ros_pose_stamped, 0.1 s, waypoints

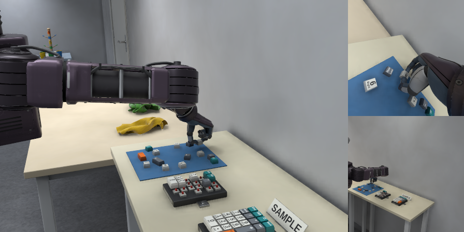R 592 6 16, 0 0 -100, 100 2 0, 6, tips 15 25 90, 15 51 92, 5 37 57, -8 34 51, -18 33 47. Base. Camera -20 -859 428, 50 82 -29, 85 -53 -4
pose: {position: {x: 0.5923, y: 0.0057, z: 0.0156}, orientation: {x: -0.700, y: -0.714, z: -0.002, w: 0.001}}
gripper: {position: 0.0060}
thumb: {thumb_x: 0.0150, thumb_y: 0.0255, thumb_z: 0.0903}
index: {index_x: 0.0150, index_y: 0.0515, index_z: 0.0918}
middle: {middle_x: 0.0054, middle_y: 0.0368, middle_z: 0.0569}
ring: {ring_x: -0.0083, ring_y: 0.0338, ring_z: 0.0513}
little: {little_x: -0.0178, little_y: 0.0330, little_z: 0.0466}
base: {forward: 0.0000, left: 0.0000, turn_left: 0.000}

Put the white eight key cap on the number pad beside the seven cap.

pose: {position: {x: 0.5810, y: -0.0086, z: 0.0439}, orientation: {x: -0.628, y: -0.778, z: -0.001, w: 0.000}}
gripper: {position: 0.0000}
thumb: {thumb_x: 0.0155, thumb_y: 0.0320, thumb_z: 0.0879}
index: {index_x: 0.0160, index_y: 0.0458, index_z: 0.0890}
middle: {middle_x: 0.0054, middle_y: 0.0367, middle_z: 0.0548}
ring: {ring_x: -0.0084, ring_y: 0.0339, ring_z: 0.0499}
little: {little_x: -0.0168, little_y: 0.0330, little_z: 0.0454}
base: {forward: 0.0006, left: -0.0006, turn_left: 0.000}
